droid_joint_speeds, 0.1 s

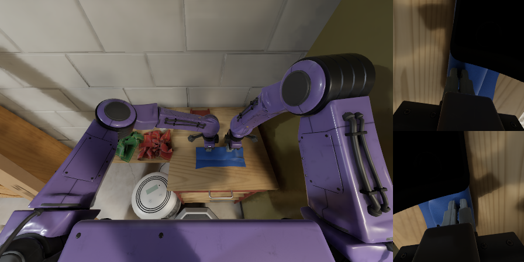R joints 128 -7 5 106 16 -25 -84, 465 -180 887, 0 5 -100, 100 -1 0, 8. L joints 96 0 59 80 -57 -68 3, 465 -67 888, 0 -5 -100, -100 0 0, 8. Torso joints 825. Base. Head 0 54. Camera 123 0 1531, 58 0 -81, 0 -100 0

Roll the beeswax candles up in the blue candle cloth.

[-0.01, 0.00, 0.00, 0.00, 0.00, 0.01, -0.01, 0.90, -0.02, -0.01, -0.01, -0.01, -0.01, 0.02, 0.00, 0.91, 0.000, 0.000, 0.000, 0.00, 0.00, 0.00]
